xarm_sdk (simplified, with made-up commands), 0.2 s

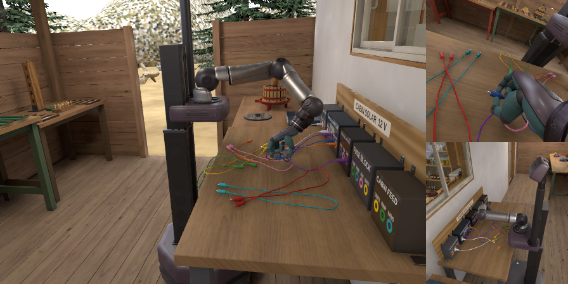R 387 -334 867, -5 -33 -94, -99 17 -1, 1, tips 17 34 106, 18 58 108, 7 44 64, -10 41 57, -21 41 52. Base. Camera 321 -1429 1309, -16 93 -32, 99 15 -5
arm.set_servo_cartesian([386.7, -333.8, 866.7, -179.7, -19.8, -99.6])
arm.set_gripper_position(13)
arm.move_thumb(17.3, 34.1, 106.1)
arm.move_index(18.4, 57.5, 107.8)
arm.move_middle(6.6, 43.6, 64.2)
arm.move_ring(-9.7, 41.0, 57.0)
arm.move_little(-21.5, 40.5, 52.1)
base.move(0.0, 0.0, 0.0)

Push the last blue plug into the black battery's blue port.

arm.set_servo_cartesian([413.8, -305.8, 881.2, -179.9, -20.3, -78.7])
arm.set_gripper_position(0)
arm.move_thumb(17.9, 40.4, 103.2)
arm.move_index(19.5, 51.0, 104.5)
arm.move_middle(6.6, 44.5, 63.7)
arm.move_ring(-9.8, 41.6, 56.3)
arm.move_little(-21.1, 40.6, 52.1)
base.move(0.1, 0.1, 0.0)
